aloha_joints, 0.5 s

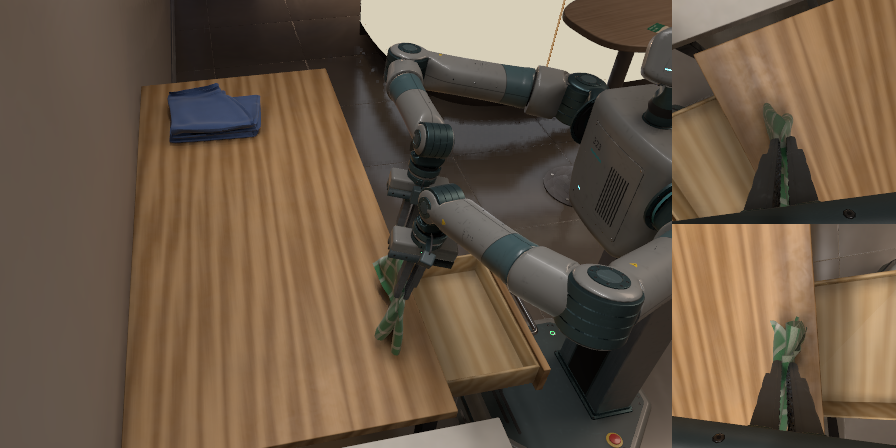R joints 96 28 -88 116 -96 88 13, 564 -61 991, 21 7 -98, -95 27 -18, 8. L joints 108 30 -106 109 93 -72 -28, 608 97 991, 19 -8 -98, 95 -25 20, 8. Torso joints 673. Base. Camera 925 887 1972, -16 -71 -68, -98 21 0
[1.893, 0.531, -1.847, 1.901, 1.628, -1.263, -0.483, 0.07, 1.670, 0.494, -1.532, 2.027, -1.667, 1.534, 0.230, 0.06, 0.673, 0.000, 0.000, 0.000]

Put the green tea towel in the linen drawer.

[1.932, 0.541, -1.882, 2.035, 1.599, -1.278, -0.130, 0.04, 1.650, 0.517, -1.520, 2.023, -1.654, 1.496, -0.031, 0.05, 0.675, 0.000, 0.000, 0.000]
